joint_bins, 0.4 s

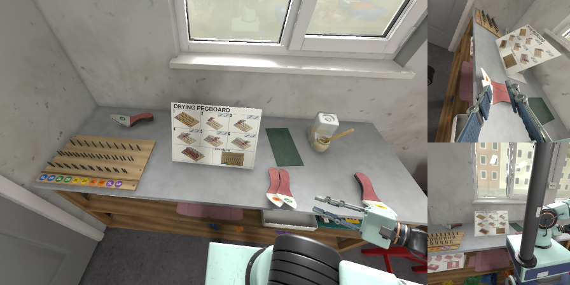R joints 107 67 38 107 12 65 -16, 280 -217 135, 49 79 -37, 64 -4 77, 33. Torso joints 404. Base. Head 6 49. Camera -2 143 758, 66 7 -75, 10 -99 0

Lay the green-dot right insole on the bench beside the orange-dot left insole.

124 139 124 125 127 123 126 46 128 128 128 128 128 128
